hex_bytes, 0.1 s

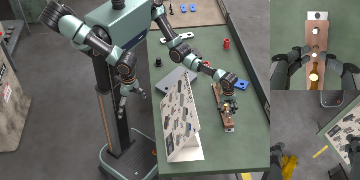R -88 998 927, 0 100 0, 64 0 77, 126, tips 0 -75 146, 12 74 147, -12 74 147. L 424 1371 1184, 9 100 -4, -100 9 0, 19, tips 0 19 145, 12 -17 147, -12 -17 147. Base. Camera 2358, -5 70 71, 100 7 0

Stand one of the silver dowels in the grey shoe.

800800800800800800000800800800800800800800800800800800800800800800EDE800800800800800800800800800800800800
